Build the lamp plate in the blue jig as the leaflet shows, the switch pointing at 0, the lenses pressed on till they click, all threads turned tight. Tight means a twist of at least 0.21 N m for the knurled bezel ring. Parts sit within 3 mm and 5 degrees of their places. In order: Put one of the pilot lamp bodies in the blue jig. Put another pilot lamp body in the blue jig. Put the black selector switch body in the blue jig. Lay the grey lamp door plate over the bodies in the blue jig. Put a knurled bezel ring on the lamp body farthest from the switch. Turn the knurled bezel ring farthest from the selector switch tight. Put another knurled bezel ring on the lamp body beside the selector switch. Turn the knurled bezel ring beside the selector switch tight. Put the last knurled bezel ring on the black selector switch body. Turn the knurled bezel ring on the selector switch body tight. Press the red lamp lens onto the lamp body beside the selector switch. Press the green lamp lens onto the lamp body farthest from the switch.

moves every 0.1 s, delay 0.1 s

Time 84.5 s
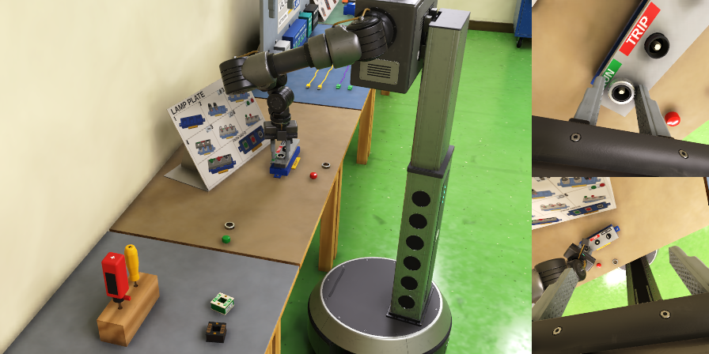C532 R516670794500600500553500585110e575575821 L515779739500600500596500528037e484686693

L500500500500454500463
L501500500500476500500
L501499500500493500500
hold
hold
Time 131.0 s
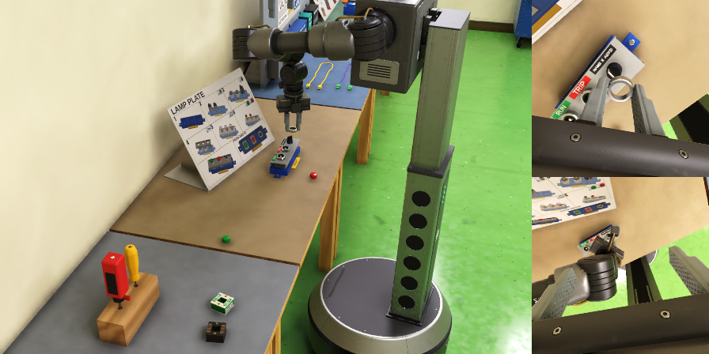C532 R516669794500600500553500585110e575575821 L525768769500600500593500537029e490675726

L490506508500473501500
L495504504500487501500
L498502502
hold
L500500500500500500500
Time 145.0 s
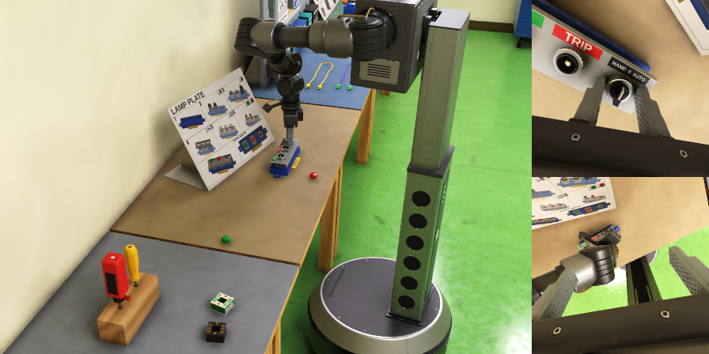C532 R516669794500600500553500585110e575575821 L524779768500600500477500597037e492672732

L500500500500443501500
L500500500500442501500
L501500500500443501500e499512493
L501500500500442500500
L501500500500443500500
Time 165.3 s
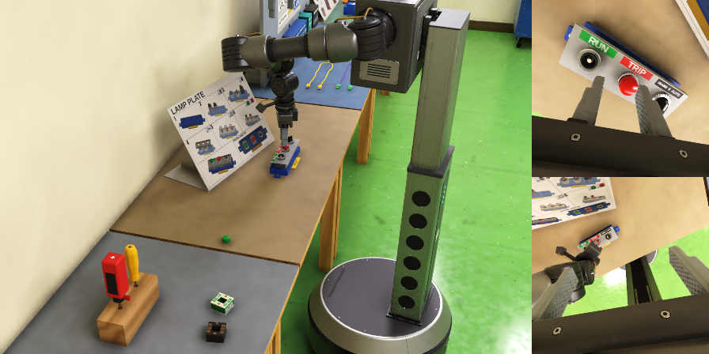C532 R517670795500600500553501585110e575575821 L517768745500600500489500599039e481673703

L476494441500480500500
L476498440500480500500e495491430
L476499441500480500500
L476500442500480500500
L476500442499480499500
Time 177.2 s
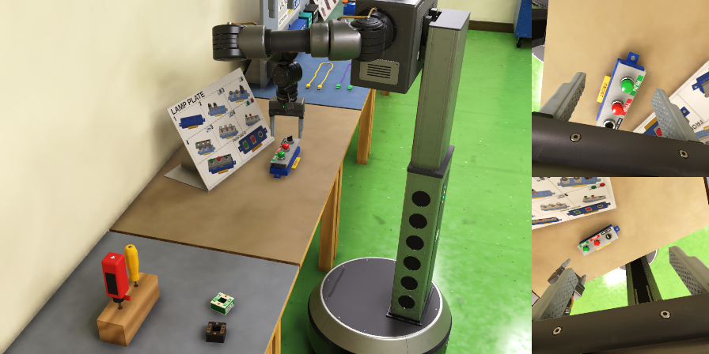C532 R516670794500600500553500585110e575575821 L520752727500600500401500517080e478659691

hold
hold
hold
hold
hold
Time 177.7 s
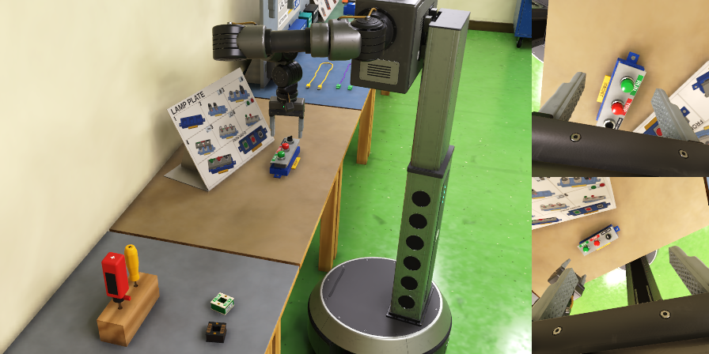C532 R516670794500600500553500585110e575575821 L520752727500600500401500517080e478659691

hold
hold
hold
L500500500
hold
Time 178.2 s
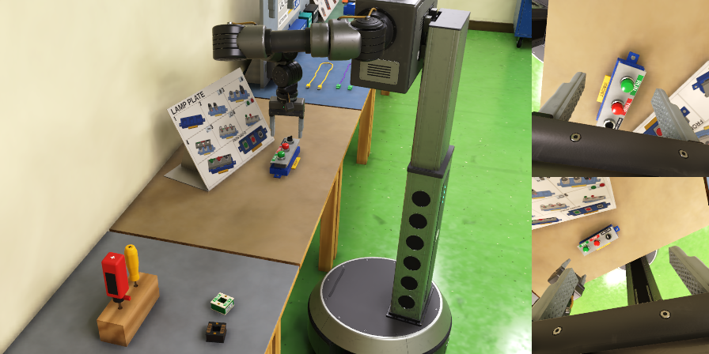C532 R516670794500600500553500585110e575575821 L520752727500600500401500517080e478659691

hold
hold
hold
hold
hold
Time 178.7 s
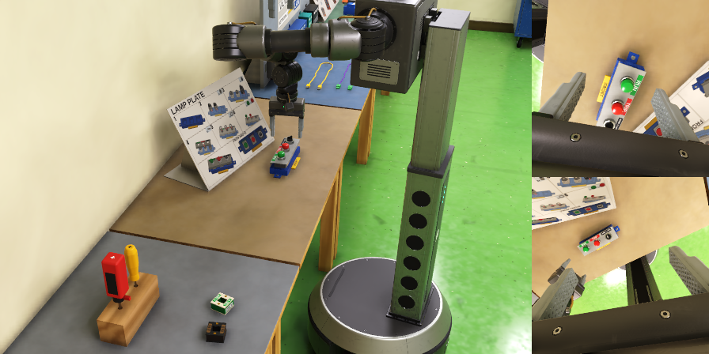C532 R516670794500600500553500585110e575575821 L520752727500600500401500517080e478659691

done
